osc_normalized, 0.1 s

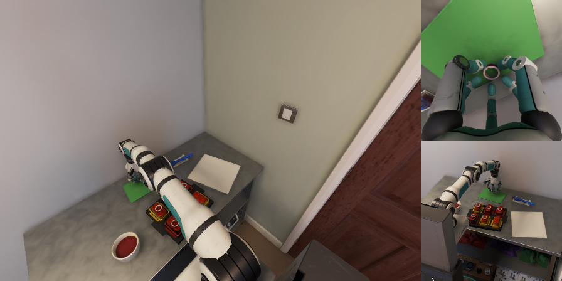R 800 -50 30, 0 0 -100, 100 -3 0, 44, tips 0 -30 147, 29 -9 147, 17 24 147, -18 25 147, -28 -9 146. Base. Camera 5 125 866, 55 -56 -62, -71 -70 0

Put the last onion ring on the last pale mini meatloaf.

[-0.001, -0.001, -0.012, 0.000, 0.000, 0.000, 0.55, 0.000, 0.006, 0.000, -0.006, 0.006, 0.000, -0.006, -0.006, 0.000, 0.006, -0.006, 0.000, 0.006, 0.000, 0.000, 0.000, 0.000, 0.000]
